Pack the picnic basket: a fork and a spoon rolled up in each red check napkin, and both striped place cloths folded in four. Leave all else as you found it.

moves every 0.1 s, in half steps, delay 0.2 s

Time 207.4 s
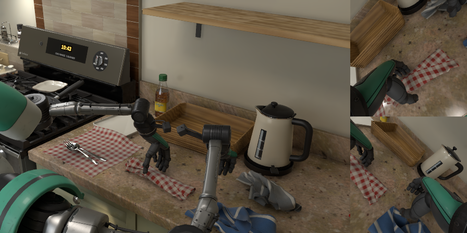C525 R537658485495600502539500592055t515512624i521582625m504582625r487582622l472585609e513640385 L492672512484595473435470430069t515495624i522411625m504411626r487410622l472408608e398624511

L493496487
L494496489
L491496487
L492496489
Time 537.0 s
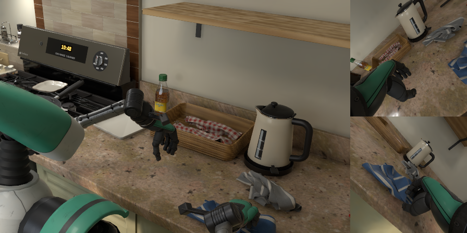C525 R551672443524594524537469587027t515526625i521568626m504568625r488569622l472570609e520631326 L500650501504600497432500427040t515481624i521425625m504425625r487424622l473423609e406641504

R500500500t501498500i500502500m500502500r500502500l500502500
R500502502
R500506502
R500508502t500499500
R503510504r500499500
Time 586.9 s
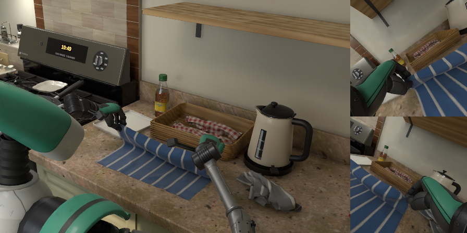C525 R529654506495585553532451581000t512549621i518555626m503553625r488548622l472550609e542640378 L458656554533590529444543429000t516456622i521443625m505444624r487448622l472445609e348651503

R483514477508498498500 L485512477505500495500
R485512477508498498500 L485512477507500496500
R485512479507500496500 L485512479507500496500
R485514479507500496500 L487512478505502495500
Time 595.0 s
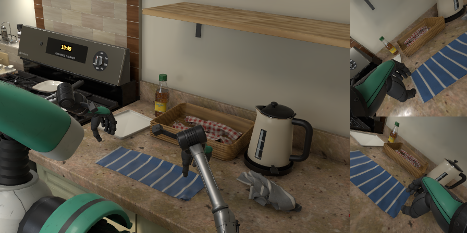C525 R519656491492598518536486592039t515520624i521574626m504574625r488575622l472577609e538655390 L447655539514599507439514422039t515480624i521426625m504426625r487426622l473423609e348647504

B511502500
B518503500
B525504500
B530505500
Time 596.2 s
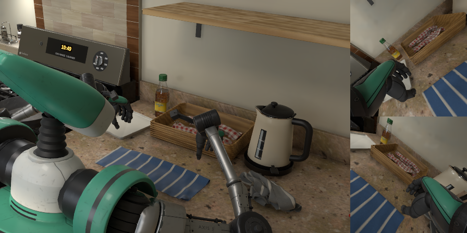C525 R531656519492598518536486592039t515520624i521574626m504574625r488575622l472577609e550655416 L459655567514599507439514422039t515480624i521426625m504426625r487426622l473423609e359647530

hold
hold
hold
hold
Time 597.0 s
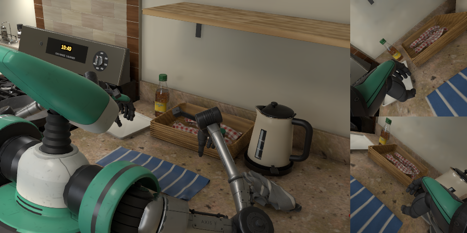C525 R533656523492598518536486592039t515520624i521574626m504574625r488575622l472577609e552655421 L460655570514599507439514422039t515480624i521426625m504426625r487426622l473423609e361647535

R495500497500502500500 L504500499500504500500
R489500494500506500500 L508500498500508500500t500501500r500499500
R480500490498514500500 L516500497498514500500
R468500484498520500500 L521500494496520501500
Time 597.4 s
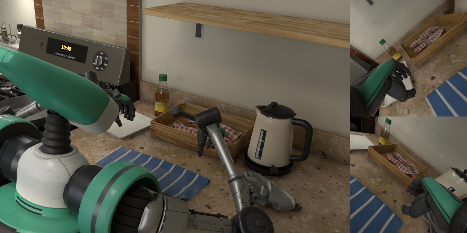C525 R532656522492598518537486592039t515520624i521574626m504574625r488575622l472577609e551655421 L461655570514599507437514424039t515480624i521426625m504426625r487426622l473423609e361647535

R459502480498524500500 L527500492496526501500
R454502477498528500500t500499500 L531502492498530498500
R454500477496530501500 L535502493498532498500
R454500477496530501500e494490538 L535502493496534501500
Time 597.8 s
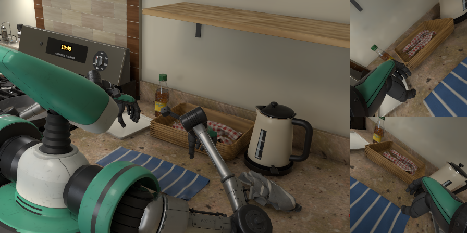C525 R525656519494598518551487585039t515520624i521574626m504574625r488575622l472577609e551655423 L466655568514599502425512434040t514481624i521426625m504426625r487425622l473423609e364648536

R454500477496530501500e496478538 L535502493496534501500
R454502477496530501500i500501500m500501500r500501500l500501500e494472540 L535502491496532501500i500499500m500499500l500499500
R454500477496530501500e493466544 L533500491496532499500
R452502475496528501500e494450542 L533502491496532499500
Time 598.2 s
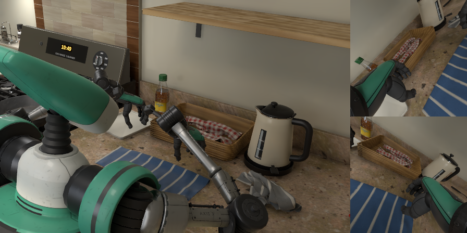C525 R515656514498598517569489572040t515519624i521574626m504574625r488575622l472577609e550653430 L474656566513599496412510455040t514481624i521426625m504426625r487425622l473423609e371649538

R455502479496528501500e499420535 L532502489496532501500
R458502484496530503500e498396531 L532502485498532500500
R463504489498530502500e490400531 L529506482498532500500
R466506493499530504500e478416533 L526508478498532502500
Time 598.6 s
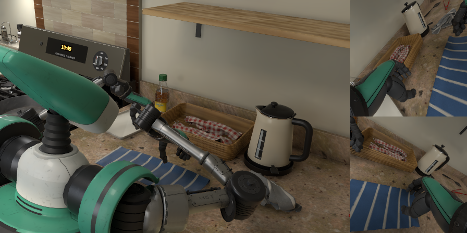C525 R505657509500599516583491556041t515519624i521575626m504575625r488576622l472578609e549642438 L480656564511599490403508477041t514481624i521425625m504425625r487425622l473422609e379650539

R467506497501530504500e474430534 L523506475498532502500
R467508499501530504500e470438535 L523508471496532503500
R467508501501528504500e465446536 L523510471496532503500
R467506501501528504500e464454534 L525508472498532502500
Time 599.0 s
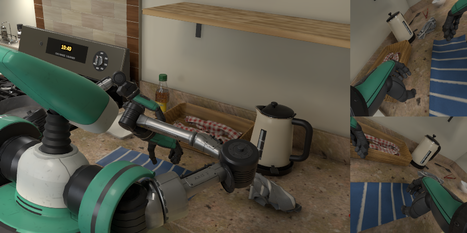C525 R498659508502599516593493536041t515519624i521575626m504575625r488576622l472578609e546623445 L486658558507599487400507501041t514481624i521425625m504425625r487425622l473422609e387650540

R467506501500528502500e460456535 L525508470498532502500
R467508501500528502500e460464535 L525508470498532502500
R470510502501530504500e459470531 L523510471498532502500
R472510504503530504500e457472529 L521510471498532502500
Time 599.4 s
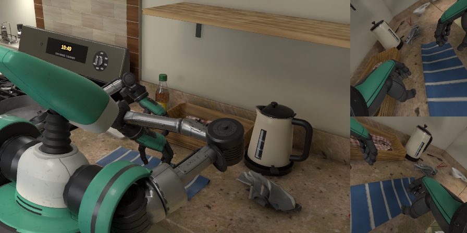C525 R491661508503599517599494516041t515519624i521575626m504575625r488576622l472578609e538612453 L491660552501599484403505525041t514481624i521425625m504425625r487425622l473422609e396649539

R475512507502530502500e459474527 L516512470498532502500
R480514510500530502500e457480527 L512514469498532502500
R482514514500532502500e462480522 L510514469498532502500
R484514513502532502500e459480521 L510516469498532502500
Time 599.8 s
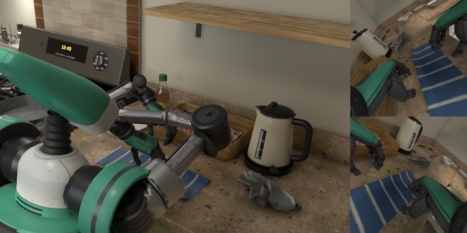C525 R485663510505598517600496493041t515519624i521575626m504575625r488576622l472578609e529606459 L494663546495599484412503547041t514481624i521425625m504425625r487425622l473422609e405649538

R486514513502528502500e460478516 L510514471498530502500
R488512513502524502500e462480514 L509512476500524502500
R491508508502518500500e471482508 L507508482500518502500
R495504503500512500500e482488504 L502506489500512500500
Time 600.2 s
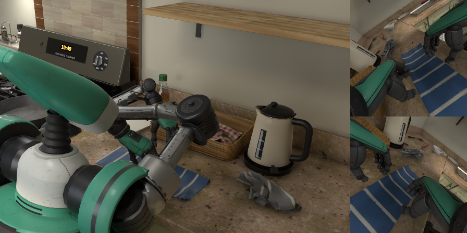C525 R482667513507598517596498471041t515519624i521575626m504575625r488576622l472578609e520602464 L496666540490598485425502566041t514481624i521425625m504425625r487425622l473422609e412649536

L501502494
R500500500
hold
L500498500
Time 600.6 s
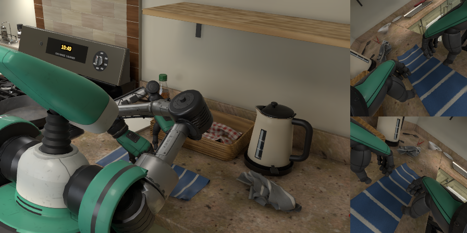C525 R481668513509598516593498464041t515519624i521575626m504575625r488576622l472578609e516599465 L497667538488598486430502571041t514481624i521425625m504425625r487425622l473422609e415649535

hold
R500502500e496494499 L500500500
R498504500t500499500e491488498 L500504498t501501500r500499500
R498508500e487486499 L498510498
R498514500500500498500i500501500m500501500r500501500l500501500e486492503 L498514498500500498500i500499500m500499500l500499500
R496518501499500496500e487500507 L497518496498500498500t500501500
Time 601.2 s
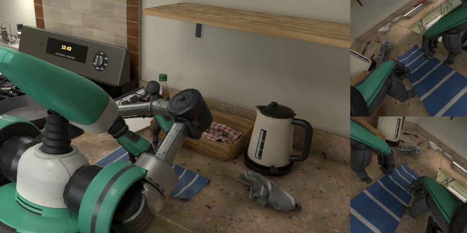C525 R481668514508598517593498464041t515519624i521575626m504575625r488576622l472578609e515598465 L497668537488598486429502571041t515481624i521425625m504425625r487425622l473422609e414649535

R496522501e490508510 L497522496498500498500
R496522501498500498500e492510510 L498522498
R498520500 L500520498499500496500t500501500r500499500
R500520498500500498500 L499520496
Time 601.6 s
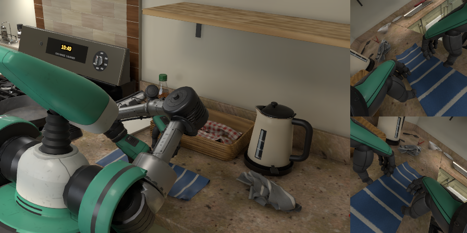C525 R480672514510598516593496464043t514518624i521576626m504576625r487576622l472578609e512598466 L496672537489598484429503571043t515482624i521424625m504424625r487424622l473422609e413651535

R500516498 L498514498
R498514498 L500514500
R498512500 L500512500
R500510500 L500510498
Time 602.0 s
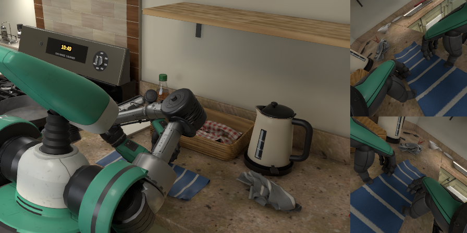C525 R480676514511598515593495464043t514518624i521576626m504576625r487577622l472578609e511600468 L496676537491598484430505571044t515483624i521424625m504424626r487423622l473422609e412654535

R500508500 L500508498
R500508500t501499500 L500506500
R502508500 L500506500
hold
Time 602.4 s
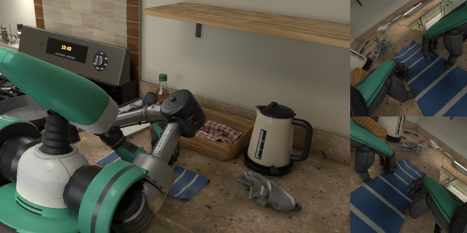C525 R480678514511598516593495464043t515518624i521576626m504576625r487577622l472578609e511601469 L496678537491598484429505571044t515483624i521424625m504424625r487423622l473422609e411655535

Rt500498500 L500506502
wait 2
Lt500499501m500501500r500502500l500501500
Rt500499501 Lr500501500l499500500
Rt500501501i500499500m500499500r500499500l500499500 L500506500t500498500i500501500r500501500l500501500
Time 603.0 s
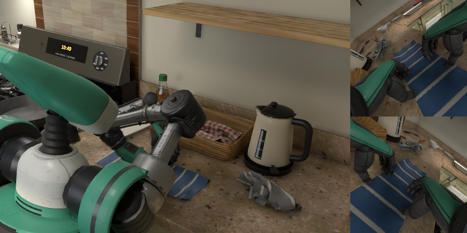C525 R480678514511598516593495464043t515518624i521576626m504576625r487577622l472578609e511601468 L496678537491598485430505571043t515482624i521424625m504424625r487424622l473422609e411655535

Rt500504500i500497500r500494500l500494500 Lt500495500i500503500m500502500r500506500l500506500
Rt501509499i500494499m500497500 Lt500490498i500505499m500503499
Rt501511498i500493499m500496499r500495500l500495500 Lt500490498i500505499m500503499l500505500
Rt500511498i500494499r500497500l500497500 Lt500492499i500504500m500503500r500503500l500503500
Rm500496500r500496500l500497500
